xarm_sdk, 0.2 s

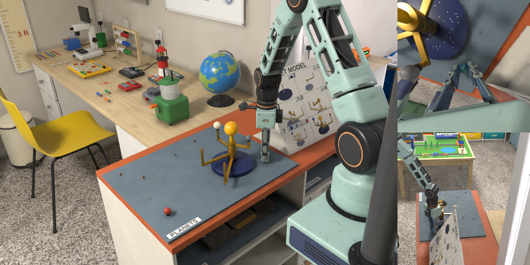R 463 -154 40, 0 0 -100, 64 -77 0, 25. Camera -286 645 747, 71 -50 -49, -60 -79 -7
arm.set_servo_cartesian([463.4, -153.7, 39.9, -179.9, -0.3, 40.1])
arm.set_gripper_position(151)

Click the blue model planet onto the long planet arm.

arm.set_servo_cartesian([463.4, -153.7, 52.9, -179.9, -0.3, 40.3])
arm.set_gripper_position(93)
